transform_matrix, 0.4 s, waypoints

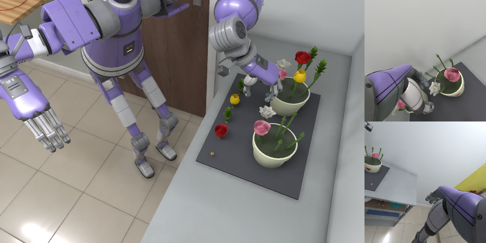R 390 -393 1196, 0 0 -100, 100 0 0, 96, tips 15 -12 123, 21 106 124, 4 106 125, -13 107 122. L 593 104 1081, -7 10 -99, -82 -58 0, 41, tips 15 -19 125, 24 -74 125, 7 -74 125, -10 -40 66. Base. Camera 863 -381 1666, -48 36 -80, 65 76 -5
right matrix: 0.000 1.000 0.000 0.390 1.000 0.000 0.001 -0.393 0.001 0.000 -1.000 1.196; gripper: 0.096; thumb: 0.015 -0.012 0.123; index: 0.021 0.106 0.124; middle: 0.004 0.106 0.125; ring: -0.013 0.107 0.122
left matrix: 0.573 -0.817 -0.070 0.593 -0.811 -0.577 0.096 0.104 -0.118 0.002 -0.993 1.081; gripper: 0.041; thumb: 0.015 -0.019 0.125; index: 0.024 -0.074 0.125; middle: 0.007 -0.074 0.125; ring: -0.010 -0.040 0.066
base: 0.000 0.000 0.000

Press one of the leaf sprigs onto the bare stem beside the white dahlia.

right matrix: 0.000 1.000 0.000 0.390 1.000 0.000 0.000 -0.392 0.000 0.000 -1.000 1.196
left matrix: 0.725 -0.683 -0.088 0.482 -0.678 -0.730 0.082 0.198 -0.120 0.000 -0.993 1.026; thumb: 0.015 -0.018 0.125; ring: -0.010 -0.041 0.066
